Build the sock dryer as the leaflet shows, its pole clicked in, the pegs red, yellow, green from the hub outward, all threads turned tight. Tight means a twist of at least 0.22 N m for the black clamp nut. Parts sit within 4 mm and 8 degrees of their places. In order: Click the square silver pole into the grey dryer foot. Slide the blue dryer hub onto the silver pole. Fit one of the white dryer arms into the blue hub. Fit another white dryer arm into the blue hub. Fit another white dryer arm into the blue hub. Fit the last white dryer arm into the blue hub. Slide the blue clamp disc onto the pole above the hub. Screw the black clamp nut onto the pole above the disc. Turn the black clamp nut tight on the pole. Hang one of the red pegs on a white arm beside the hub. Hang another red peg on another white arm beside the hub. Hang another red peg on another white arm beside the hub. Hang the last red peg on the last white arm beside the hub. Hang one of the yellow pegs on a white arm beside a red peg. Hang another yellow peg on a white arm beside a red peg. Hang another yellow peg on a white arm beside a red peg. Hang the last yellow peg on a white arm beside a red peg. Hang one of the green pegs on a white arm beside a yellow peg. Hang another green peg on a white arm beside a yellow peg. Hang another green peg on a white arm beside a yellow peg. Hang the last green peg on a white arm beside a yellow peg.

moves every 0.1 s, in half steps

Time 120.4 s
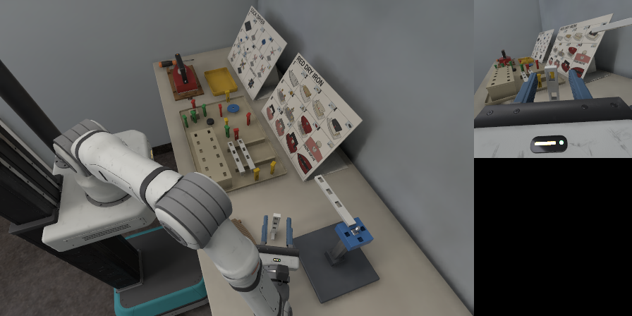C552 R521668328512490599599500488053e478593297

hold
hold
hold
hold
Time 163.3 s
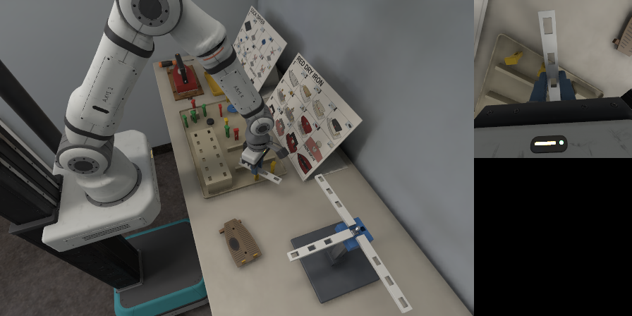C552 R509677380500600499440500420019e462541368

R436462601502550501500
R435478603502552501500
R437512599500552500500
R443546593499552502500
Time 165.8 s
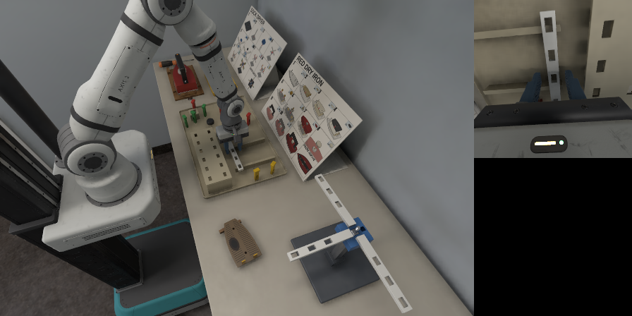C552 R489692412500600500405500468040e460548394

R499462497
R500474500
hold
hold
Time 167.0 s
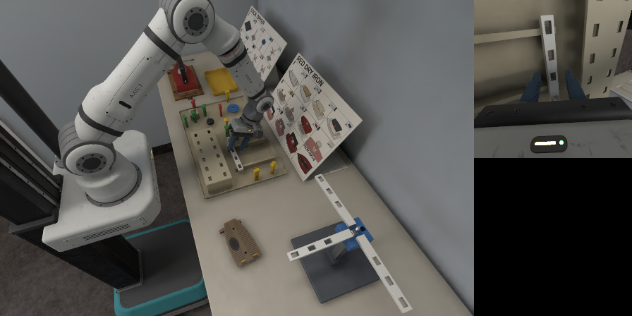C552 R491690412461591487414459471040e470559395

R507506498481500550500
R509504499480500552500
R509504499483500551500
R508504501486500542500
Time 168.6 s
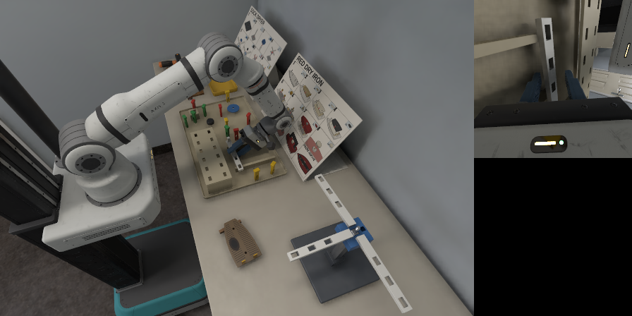C552 R488696409422557474446418481040e485587399

R500498500500500500460
hold
R500500500
hold
hold
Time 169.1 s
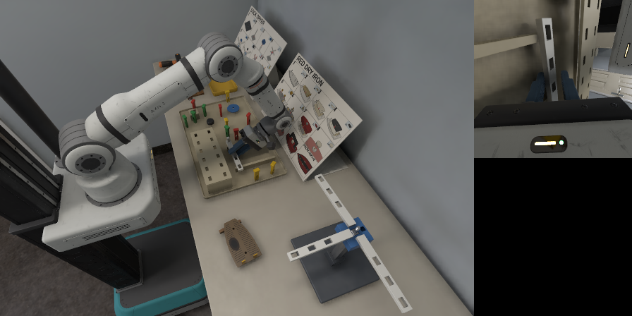C552 R488696409422557474446418482023e485587399

hold
hold
hold
hold
hold
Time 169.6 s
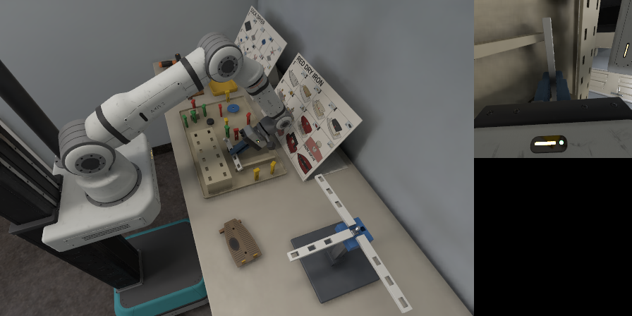C552 R488695409422557474446418482010e485587399

R500492500
R500480500
R500456500506496502500
R501438498513488505500
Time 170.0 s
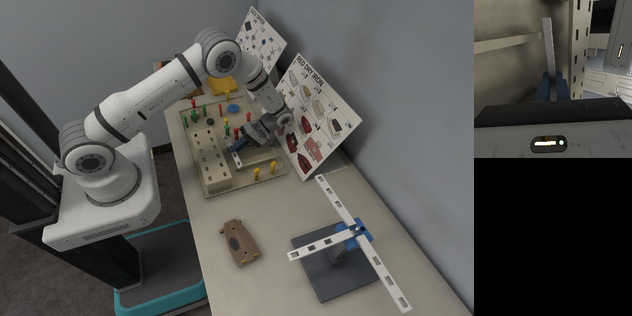C552 R488690409422557474447418478010e484584399

R505434498535474514500
R508442496556458523500
R510456497567448527500
R510468497571446528500
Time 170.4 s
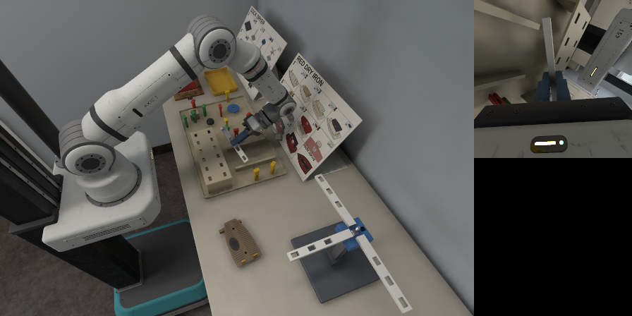C552 R489679409423557473471430435010e481576397

R510476497571444528500
R510482495571444528500
R510486495571444528500
R510488495573446527500
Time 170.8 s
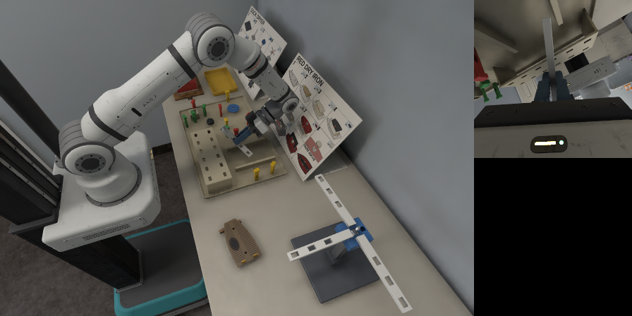C552 R491676408423557471509464407010e480574396

R510492495573446527500
R510496497571444526500
R509500499571444526500
R507502498572444525500
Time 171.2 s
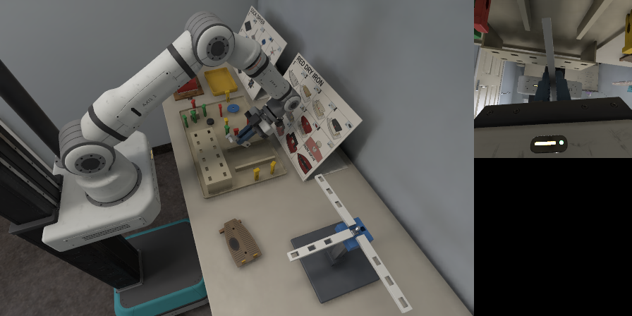C552 R493675407424558470551524417010e480574396

R508506496572446525500
R508508496572446525500
R507514498572446525500
R507520498573446523500
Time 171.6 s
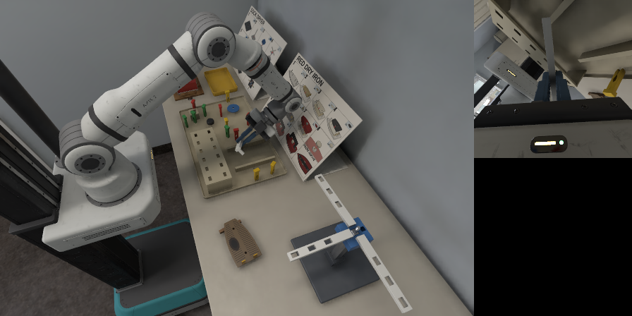C552 R495677406426561472567565465010e481574395

R503530499573446523500
R502538501568450523500
R500554500549462517500
R500562500531478508500
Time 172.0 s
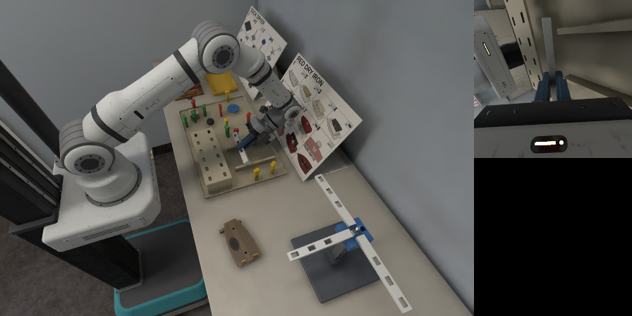C552 R495686406426563475561578515010e483578395

R500552500514490503500
R500532500
R500514500
hold
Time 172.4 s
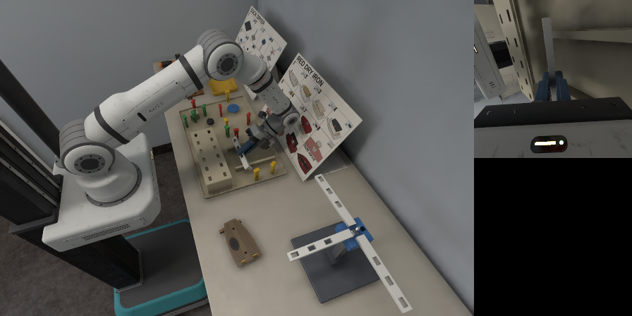C552 R495692406427563475560577520010e485583396

R500500500
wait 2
R498506499501500503500
R498510499
R500514500
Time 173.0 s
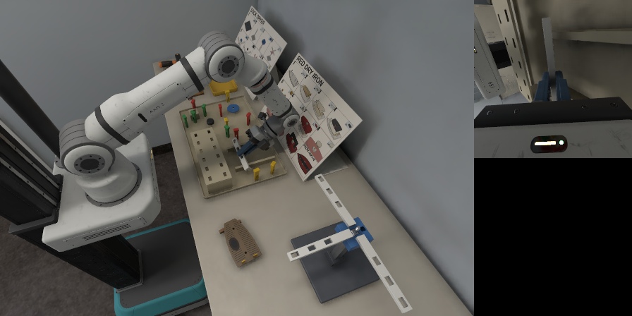C552 R495694406426563475559578520010e486585396

R500512500500500500518
R500508500
hold
hold
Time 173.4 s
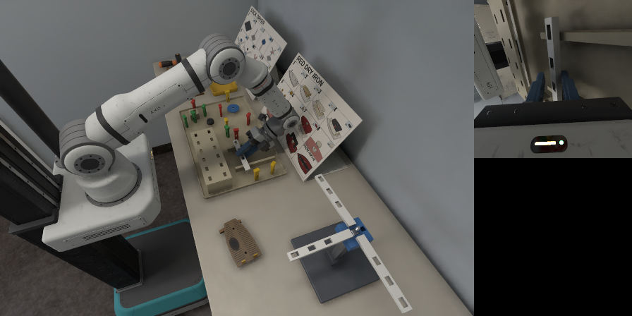C552 R495695406426563475559578520028e486586396

R500498500
R509488503
R521478507
R527472509
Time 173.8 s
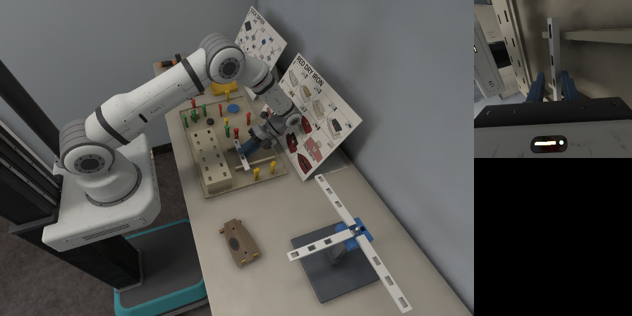C552 R498692407426563475559578520028e486586396

R525474508
R515482505
hold
hold
R500500500
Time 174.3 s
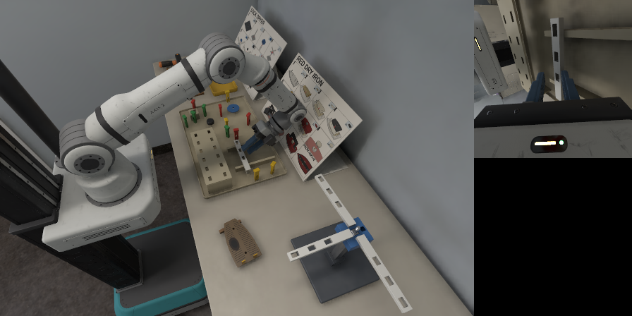C552 R501689408426563475559578520028e486586395

R500500500501500498507
R498500499503500491500
R497500497506500481500
R494498492511502468500
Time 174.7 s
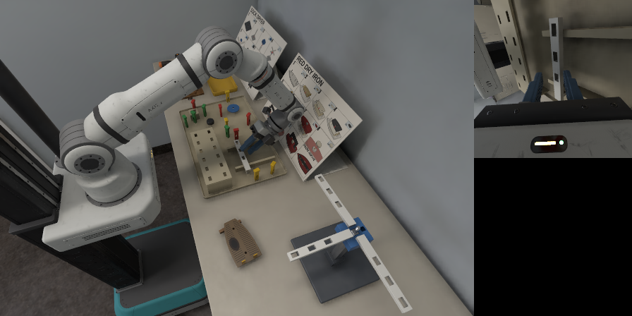C552 R500690408432570477566572522035e485582395

R495498490514502458500
R496498488516502453500
R495498490515500450500
R495496490515502450500
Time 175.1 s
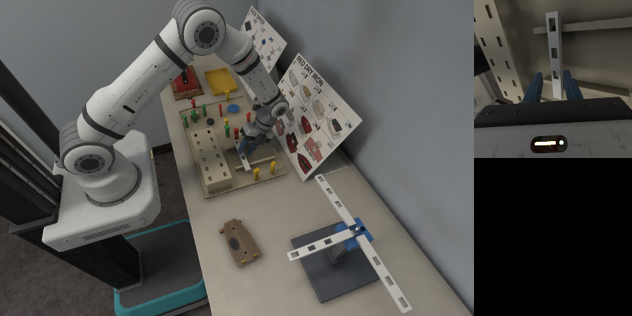C552 R499690406459590486586543527035e476564391

R497494490517502451500
R498492489517502451500
R499492489516500453500
R498494493513500462500
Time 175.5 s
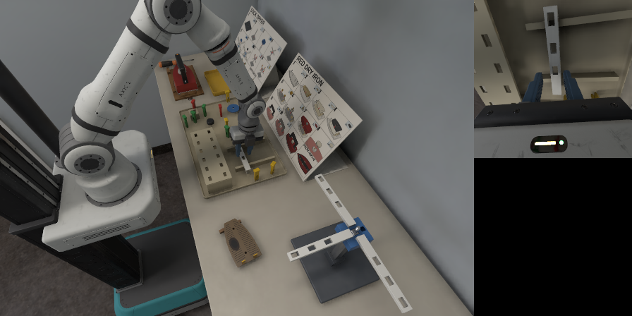C552 R499688404491600497595509529035e465549387

R499496496509502473500
R501498498505502485500
R501498498502500494500
hold
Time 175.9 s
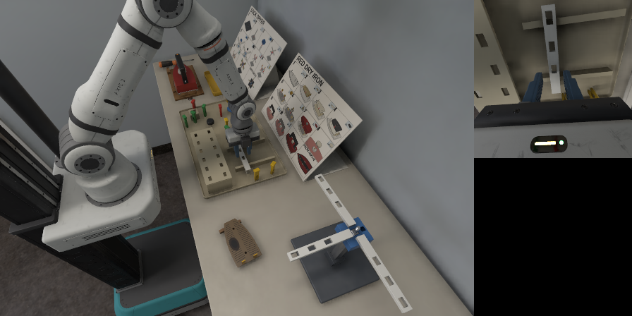C552 R499688403500600500596500529035e462546385

R500500500
R500504500
R502522501
R504540501
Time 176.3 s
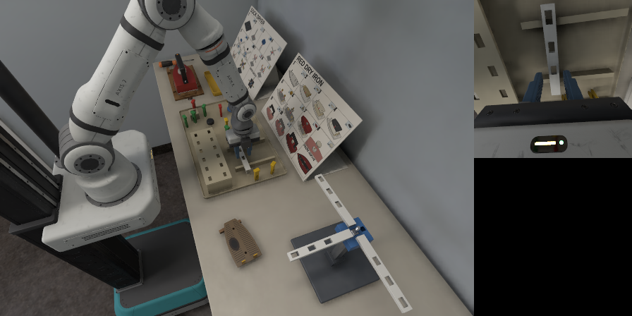C552 R499689403500600500596500529035e463547386

R504546501
R502540501
R498524499
hold
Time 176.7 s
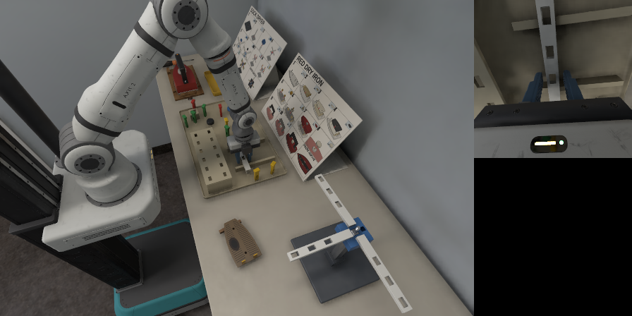C552 R499697403500600500596500529035e468553388

R500500500
R500498500500500500466
hold
hold
hold
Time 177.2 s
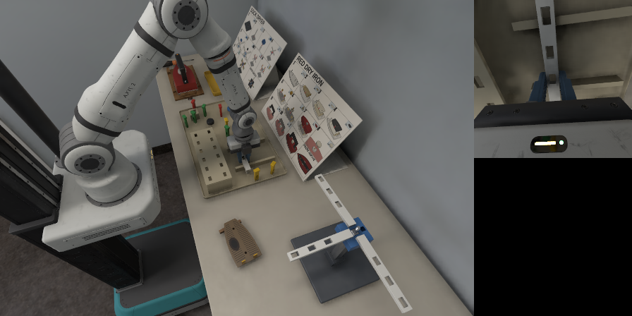C552 R499697403500600500596500529020e468553388

hold
hold
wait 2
R500482500
R500458500
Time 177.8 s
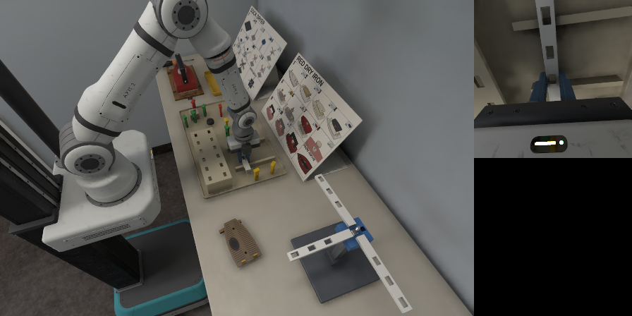C552 R499696403500600500596500529019e467552388

R501420498
R504392495500502500500
R520380479500510500500
R539384459499520502500
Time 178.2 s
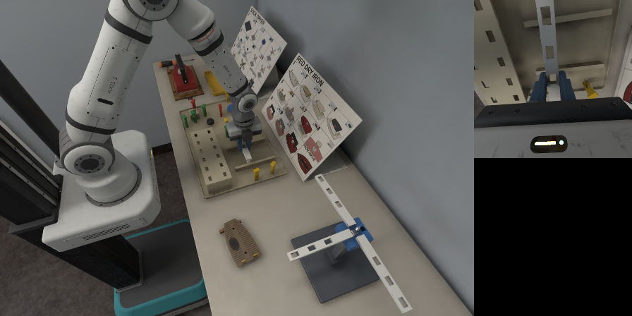C552 R501677402501600500596499526019e456539381

R561402438499532502500
R576418425500540500500
R583430418500544500500
R587434413500546500500
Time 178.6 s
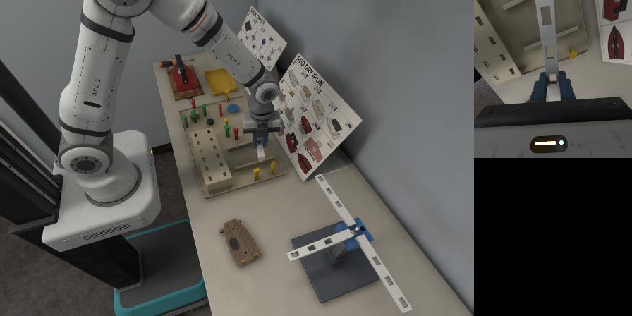C552 R515658387500600501600500501019e452534369

R585438413498546499500
R585440413498546499500
R587440413498546499500
R587438411500546500500
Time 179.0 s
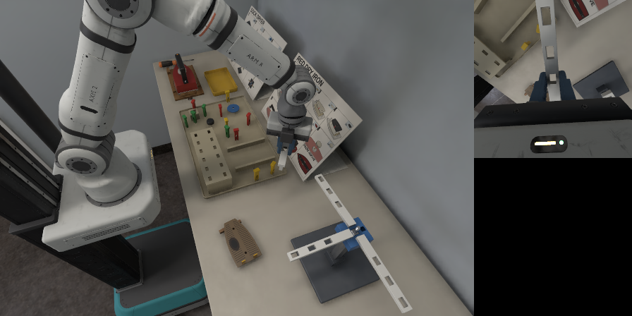C552 R532646369500600500595500468019e455535361

R587438411500546500500
R585438413498546499500
R585440413498546499500
R587442413498546499500
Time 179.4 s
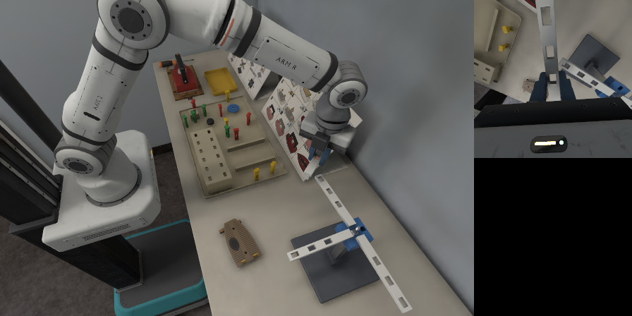C552 R547634352500600500582500442019e462540353

R590444410500546500500
R590448410500546500500
R587456411500544500500
R584466415498542499500
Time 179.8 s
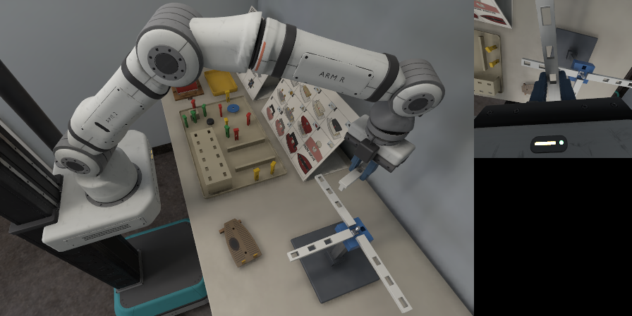C552 R566622331499600501556501417019e475553344

R577498423498538499500
R567536434498532499500
R548580453500524500500
R529608472501514498500
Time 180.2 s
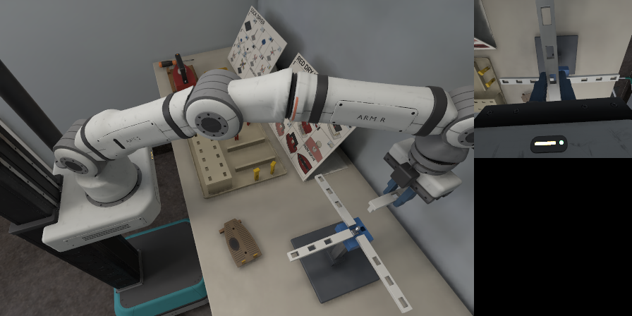C552 R579627317499600500535500406019e489576336

R513598487501506498500
R504568495
R502534501
R500512500
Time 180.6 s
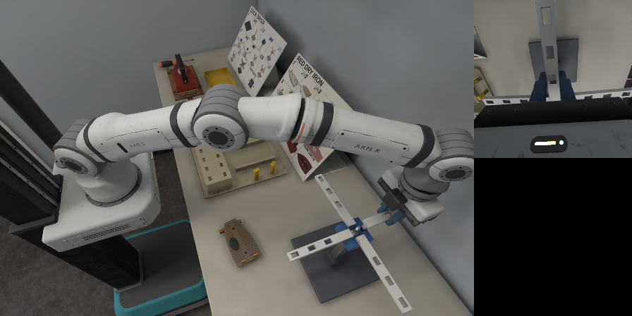C552 R581642315500600500532501405019e491580335

hold
hold
R500506500500502500500
R500512500
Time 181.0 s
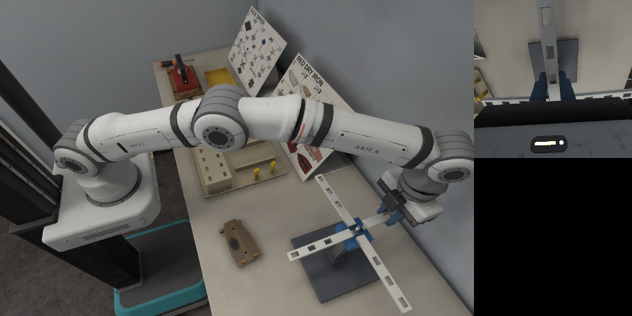C552 R581643315500600500531500405019e491580335

R498516499
R498514499
R498508499
hold
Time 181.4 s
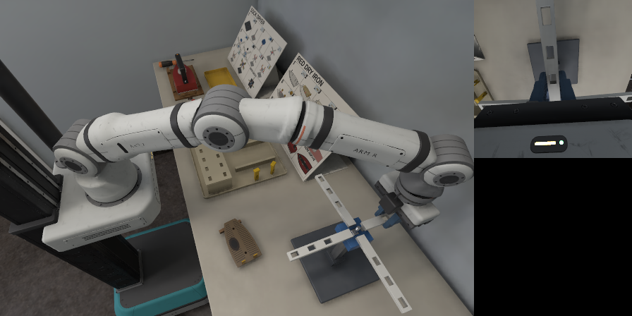C552 R581646315500600500531500405019e491580335

R500500500
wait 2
R500508500
R500518500
R498522499
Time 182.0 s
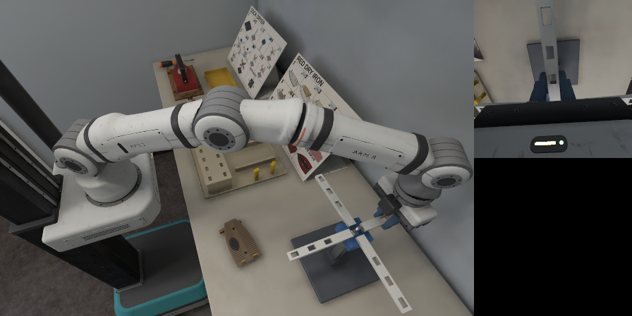C552 R581648315500600500531500405019e491580335

R498518499
R498510499
hold
hold
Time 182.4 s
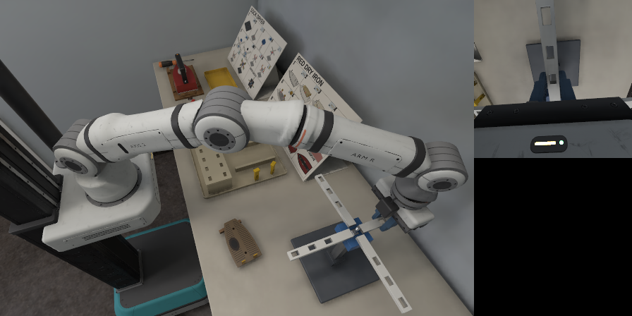C552 R581650315500600500531500405019e491581335

R500500500499500502511
hold
hold
hold
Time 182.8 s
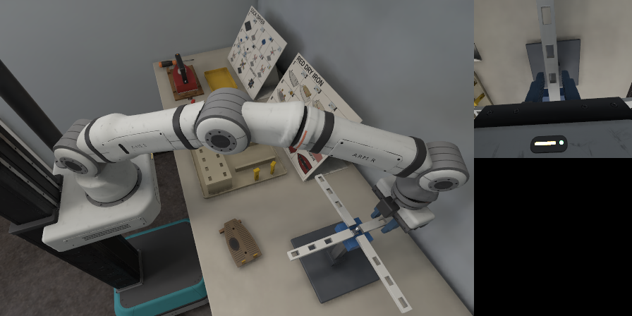C552 R581650315499600500531500405030e491582335

hold
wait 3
R500482500
R499460502
R492434512500502500500
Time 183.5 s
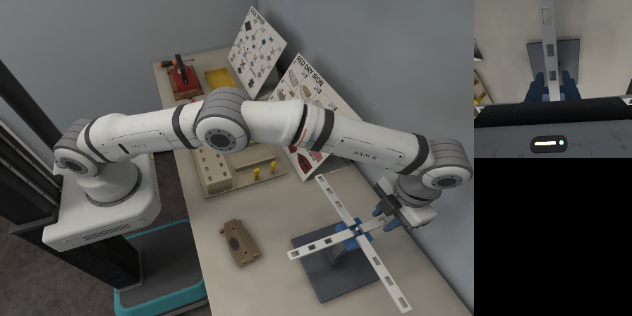C552 R581648315499600500531500405030e491581335

R482422528500504500540
R464438562500508500540
R446470591500510500540
R434500613500512500540
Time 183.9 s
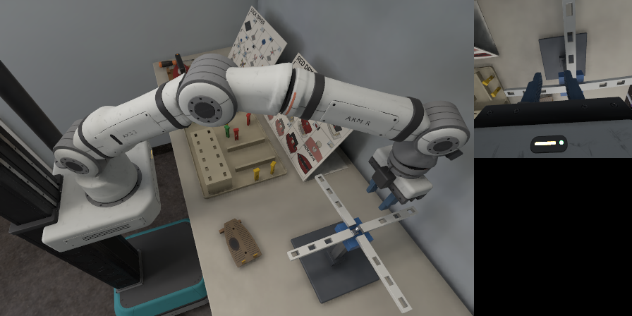C552 R576636324499600500527500404037e484565342

R431516616500514500500
R431526616500514500500
R432526614500514500500
R431526616500514500500
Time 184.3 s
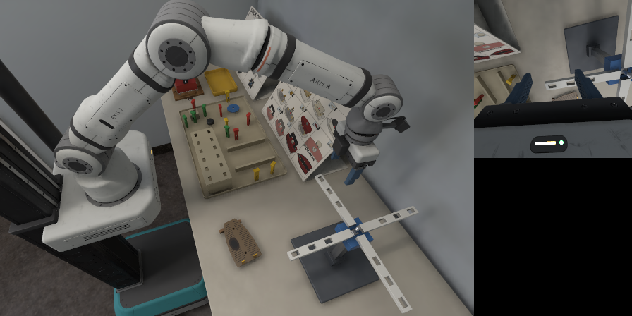C552 R561640351500600500517500401073e474551353

R432526614499512502500
R432526614501512503500
R433526615502514501500
R433528615500514500500
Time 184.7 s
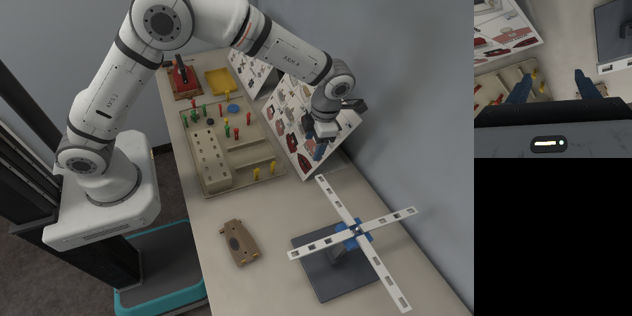C552 R548646375500600500507500400073e466544364

R432532614500514500500
R433534615500514500500
R434536613502512501500
R435538611502512501500
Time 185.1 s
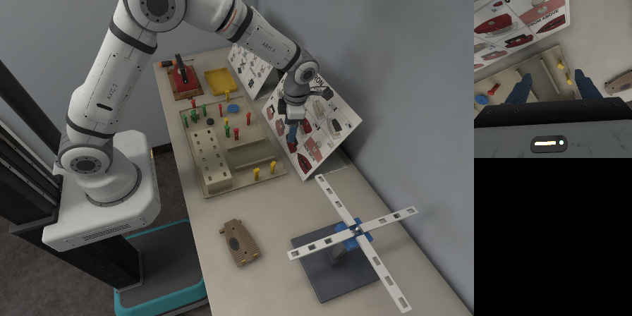C552 R535653399500600500498500400073e462542375

R435542611500514500500
R435544611500514500500
R435546611500512500500
R435544609502512501500
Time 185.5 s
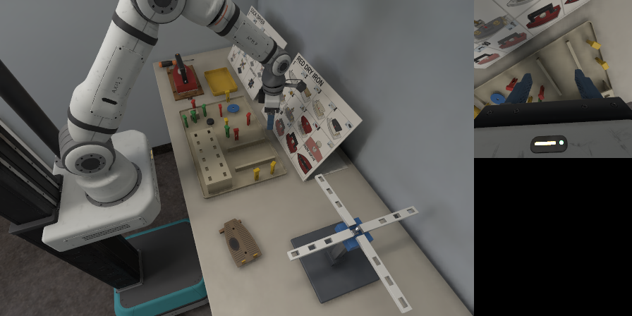C552 R522662422500600499488499401073e459544388

R435544611502514501500
R435544611502514501500
R435544611500514500500
R435544609500514500500
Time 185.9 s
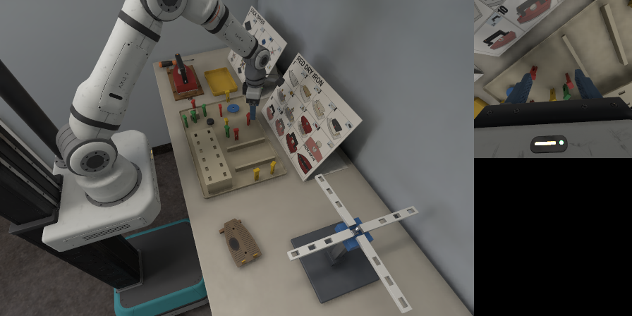C552 R509671445500600500479500402073e456550401

R435546611500512500500
R437546612502512501500
R437546610502512501500
R439548604502514501500
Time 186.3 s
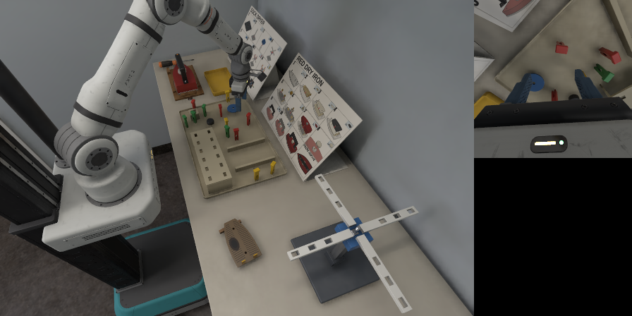C552 R498679465500600499471499404073e452559416

R445552593500512500500
R463550566501508498500
R480540535503504499500
R494520511
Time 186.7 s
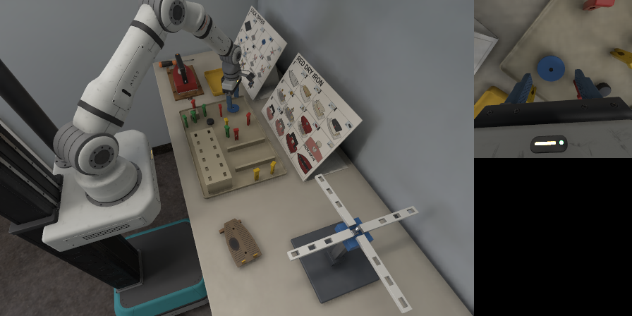C552 R489690482500600499464500407073e450569427

R499506502
R500500500
hold
R500502500
R500510500
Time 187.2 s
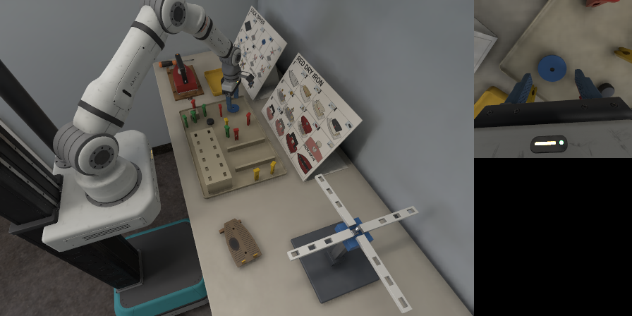C552 R488691483500600500464500407073e450569427

R499520502
R499534502
R499542502
R499536502
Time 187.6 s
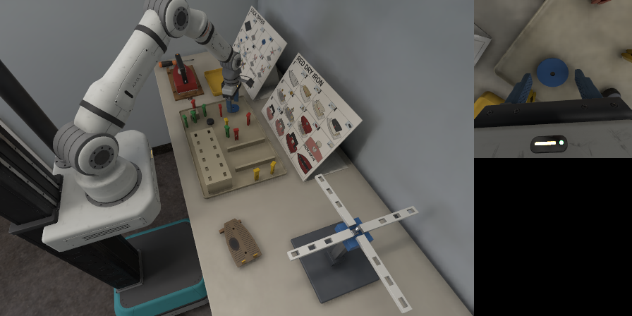C552 R488698483500600500464500407073e451573429

R500524500
R500512500500500500500
hold
hold
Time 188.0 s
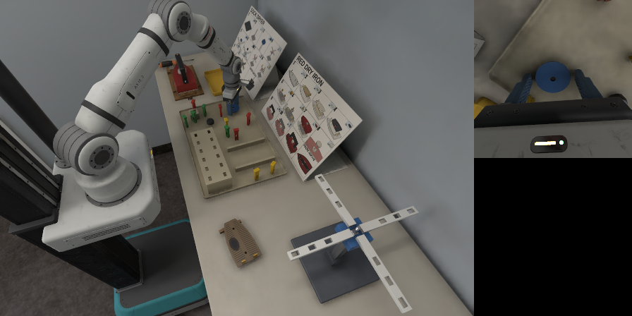C552 R488701483500600500464500407073e452576430

R500498500500500500460
R500498500500500500460
R500498500500500500460
R500500500500500500460
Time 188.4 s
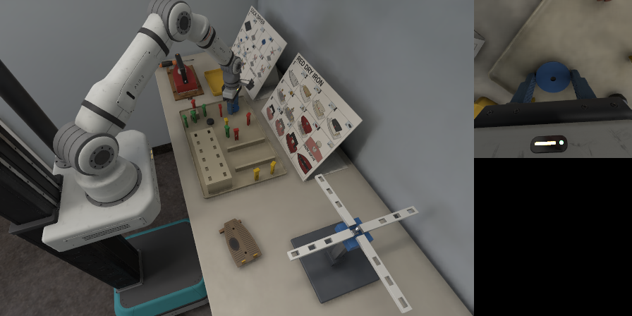C552 R488701483500600500464500407058e452576430

R500500500500500500460
R500500500500500500490
R500500500500500500490
R500500500500500500490
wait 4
R500484500
R501466496
